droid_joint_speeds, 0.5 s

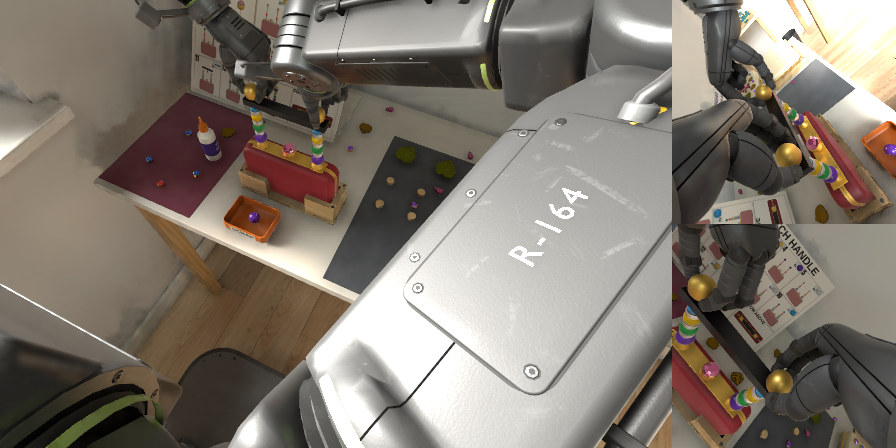R joints 111 25 -121 109 61 -53 84, 529 -32 256, -1 0 -100, 97 25 -1, 17, tips 12 24 104, 20 53 105, 5 53 105, -8 35 48, -18 33 44. L joints 97 39 -105 89 122 -53 -51, 531 91 255, 1 2 -100, -4 100 2, 16, tips 13 -26 104, 21 -56 105, 5 -55 104, -8 -35 48, -18 -35 43. Torso joints 787. Base. Camera 150 -219 644, 47 17 -87, 41 -91 4

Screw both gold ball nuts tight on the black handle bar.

[0.04, -0.16, -0.02, -0.07, 0.15, -0.28, 0.45, 0.97, 0.001, 0.000, 0.000, -0.001, 0.000, 0.001, 0.000, 0.002, 0.002, 0.000, 0.002, -0.002, -0.001, 0.002, -0.002, -0.06, -0.16, 0.09, -0.27, 0.10, -0.39, -0.50, 0.98, 0.000, 0.007, 0.005, -0.001, -0.004, 0.002, 0.000, -0.004, 0.003, -0.002, -0.002, -0.002, 0.000, 0.000, 0.000, -0.002, 0.000, 0.000, 0.000]
